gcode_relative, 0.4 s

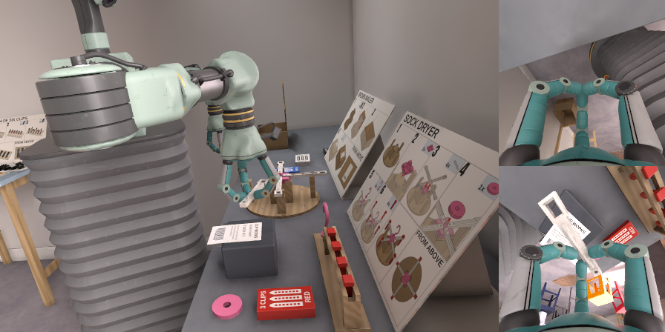R 283 -407 164, 0 -1 -100, -13 -99 1, 16, tips 0 -15 132, 16 9 132, -13 6 131. L 347 179 108, 0 0 -100, -16 -99 0, 0, tips 0 8 133, 7 -4 133, -7 -3 134. Base. Camera 138 -1005 431, 24 92 -31, 95 -29 -12

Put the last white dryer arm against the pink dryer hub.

T1 G91 G1 X39.2 Y77.5 Z11.1 A-0.2 B0.0 C29.3 S0.7
T2 G91 G1 X0.0 Y0.0 Z0.0 A0.0 B0.0 C0.0 S0.4
